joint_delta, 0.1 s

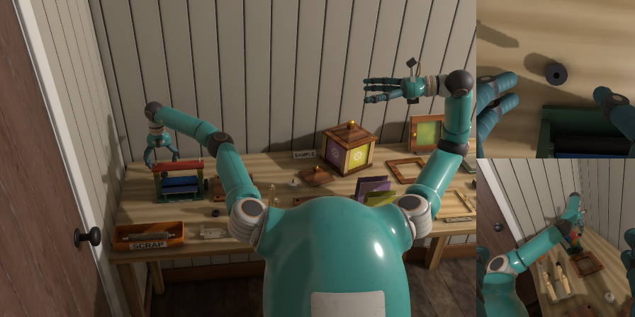R joints 118 66 12 113 118 -85 125, 311 -123 1294, 22 96 -19, 96 -25 -16, 126, tips 0 -75 146, 12 74 147, -12 74 147. L joints 129 38 99 50 -95 -98 34, 582 560 867, 0 0 -100, 8 -100 0, 74, tips 0 46 145, 12 -45 147, -12 -45 147. Torso joints 299. Base. Camera -822 247 1878, 81 1 -58, -1 -100 -3

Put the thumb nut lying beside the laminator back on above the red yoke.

L500499500503500500497498t500498500i500501500m500501500
